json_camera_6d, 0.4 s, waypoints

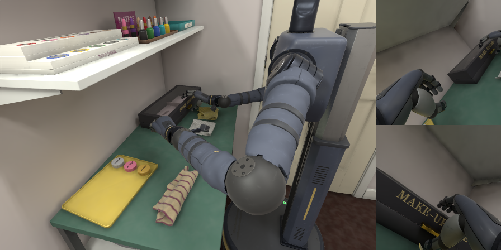R 1 -133 1220, -71 38 59, -58 -79 -19, 82, tips 15 -2 124, 21 95 126, 4 96 125, -13 96 122, -28 97 106. L -99 30 818, -28 40 87, 42 87 -26, 21, tips 15 -29 124, 21 -64 125, 4 -65 125, -13 -65 122, -28 -66 110. Base. Camera 1021, -6 -86 -50
{"right": {"position": [0.001, -0.133, 1.220], "rotation": [-0.394, 0.476, -0.786, -0.580, -0.792, -0.190], "gripper": 0.082, "thumb": [0.015, -0.002, 0.124], "index": [0.021, 0.095, 0.126], "middle": [0.004, 0.096, 0.125], "ring": [-0.013, 0.096, 0.122], "little": [-0.028, 0.097, 0.106]}, "left": {"position": [-0.099, 0.030, 0.818], "rotation": [0.861, -0.295, 0.413, 0.424, 0.866, -0.264], "gripper": 0.021, "thumb": [0.015, -0.029, 0.124], "index": [0.021, -0.064, 0.125], "middle": [0.004, -0.065, 0.125], "ring": [-0.013, -0.065, 0.122], "little": [-0.028, -0.066, 0.110]}, "base": [0.000, 0.000, 0.000]}

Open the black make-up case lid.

{"right": {"position": [-0.011, -0.133, 1.226], "rotation": [-0.392, 0.483, -0.783, -0.578, -0.792, -0.199], "gripper": 0.082, "thumb": [0.015, -0.001, 0.124], "index": [0.021, 0.095, 0.126], "middle": [0.004, 0.096, 0.126], "ring": [-0.013, 0.096, 0.122], "little": [-0.028, 0.097, 0.106]}, "left": {"position": [-0.099, 0.030, 0.818], "rotation": [0.861, -0.295, 0.413, 0.424, 0.866, -0.264], "gripper": 0.021, "thumb": [0.015, -0.029, 0.124], "index": [0.021, -0.064, 0.125], "middle": [0.004, -0.065, 0.125], "ring": [-0.013, -0.064, 0.122], "little": [-0.028, -0.067, 0.110]}, "base": [0.000, 0.000, 0.000]}
